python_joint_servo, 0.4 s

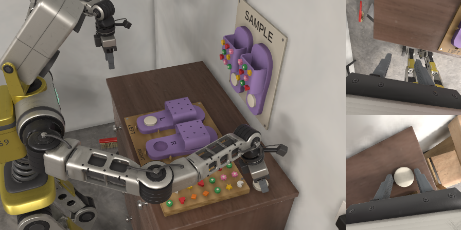R joints 83 41 -79 56 72 -75 29, 639 -371 -1, 33 -9 -94, -25 -97 0, 52. L joints 139 63 -117 123 -63 94 -128, 333 252 140, 0 0 -100, -6 -100 0, 56. Torso joints 431. Base. Camera 100 -985 920, 28 71 -65, 93 -37 0
right.servo_j([1.446, 0.719, -1.376, 0.974, 1.259, -1.301, 0.512])
right.gripper.move(0.052)
left.servo_j([2.422, 1.097, -2.038, 2.143, -1.099, 1.637, -2.228])
left.gripper.move(0.056)
torso.move(0.431)
base.move(0.000, 0.000, 0.000)

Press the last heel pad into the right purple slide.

right.servo_j([1.455, 0.722, -1.373, 0.981, 1.260, -1.314, 0.514])
right.gripper.move(0.035)
